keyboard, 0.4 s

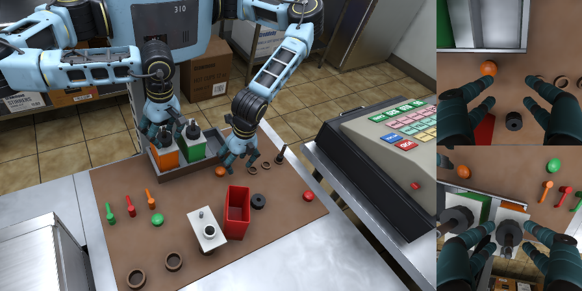R -96 535 494, 0 100 0, -74 0 -67, 40, tips 18 -28 131, 19 28 131, -19 28 131, -19 -28 131. L 114 633 491, 1 100 0, 89 -1 45, 44, tips 19 30 131, 19 -30 131, -19 -29 131, -19 30 131. Base. Camera 703, 7 75 66, 100 -9 0

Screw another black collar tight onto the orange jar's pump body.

R> a1 q46 x1 L> x1
